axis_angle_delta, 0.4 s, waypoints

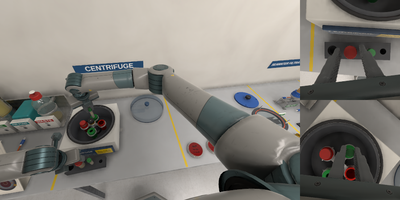R 675 172 191, 32 13 -94, 38 -93 0, 19. L 435 259 99, 30 1 -95, 5 -100 0, 45. Base. Head -18 46. Camera 133 -22 743, 66 -22 -72, -31 -95 0

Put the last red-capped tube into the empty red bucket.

right position: 0.0 0.0 -3.8; gripper: 1.1
left position: 0.0 -0.1 -1.6; rotation: -0.20 -0.82 -0.54 0.1
base: 0.0 0.0 0.0
